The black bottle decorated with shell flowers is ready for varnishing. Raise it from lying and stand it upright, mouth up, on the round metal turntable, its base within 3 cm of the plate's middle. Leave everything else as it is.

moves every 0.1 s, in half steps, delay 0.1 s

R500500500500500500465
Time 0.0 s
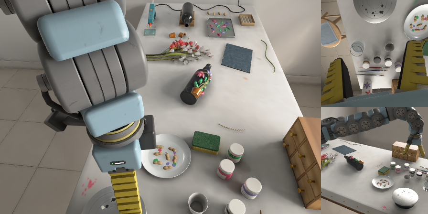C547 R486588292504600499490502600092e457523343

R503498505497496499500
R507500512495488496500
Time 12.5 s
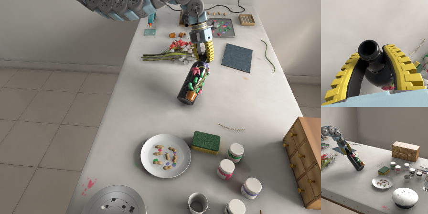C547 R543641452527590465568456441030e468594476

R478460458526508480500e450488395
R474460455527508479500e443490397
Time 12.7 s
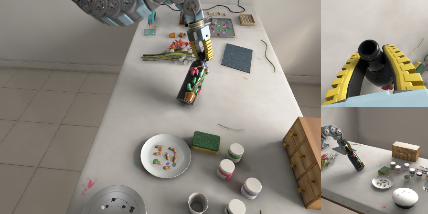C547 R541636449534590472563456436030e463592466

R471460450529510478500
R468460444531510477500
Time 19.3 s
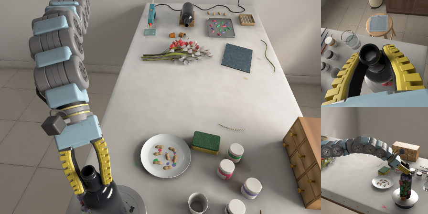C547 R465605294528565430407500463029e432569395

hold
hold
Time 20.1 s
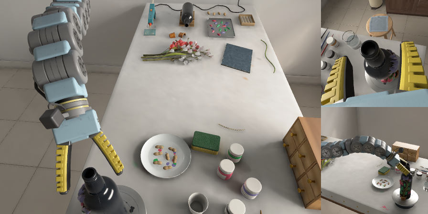C547 R464601297528565430407500462081e430571397

R480440544
R481436550
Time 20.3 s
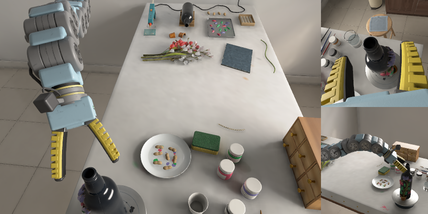C547 R462594302528565429407500463081e427573399

R480434549
R480438544
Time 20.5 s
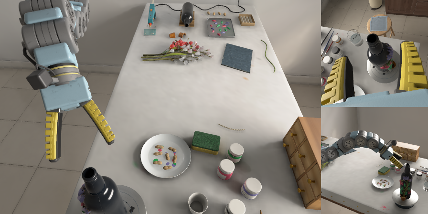C547 R460587308528565429407500463081e424572401

R485454535
R488468524
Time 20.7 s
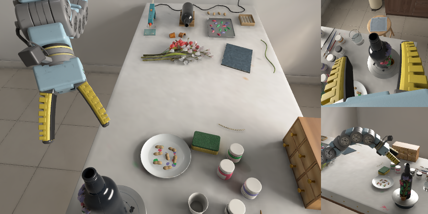C547 R458582312528565429407500463081e421571402

R493478513
hold
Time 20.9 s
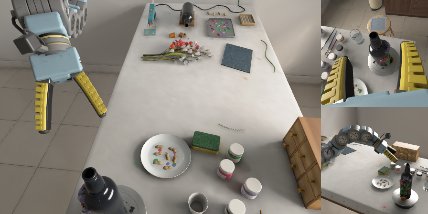C547 R457579314528565429407500463081e420570402

hold
hold
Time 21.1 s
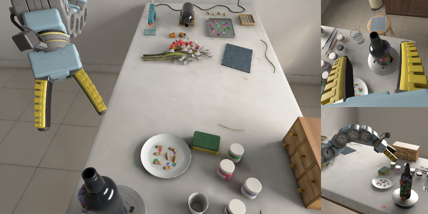C547 R457579314528565430407500463081e420570402

hold
R498500501
hold
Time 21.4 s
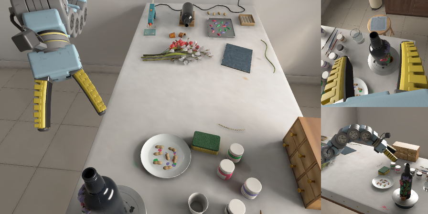C547 R457579314528565430407500463081e420570402

R498500501
hold
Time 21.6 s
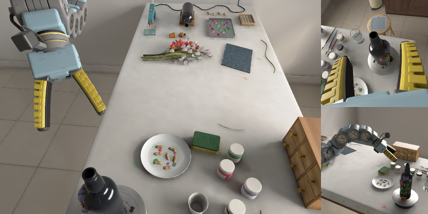C547 R457579314528565430407500463081e420570402

hold
hold
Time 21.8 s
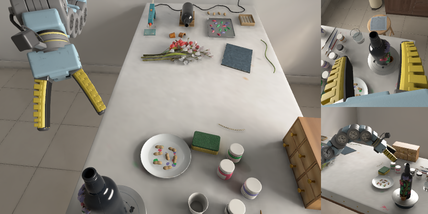C547 R457579314528565430407500463081e420570402

hold
hold
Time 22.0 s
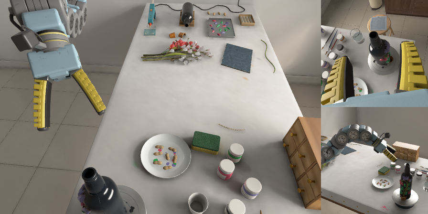C547 R457579314528565430407500463081e420570402

hold
hold
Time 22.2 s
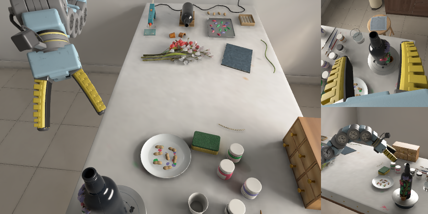C547 R457579314528565430407500463081e420570402

done
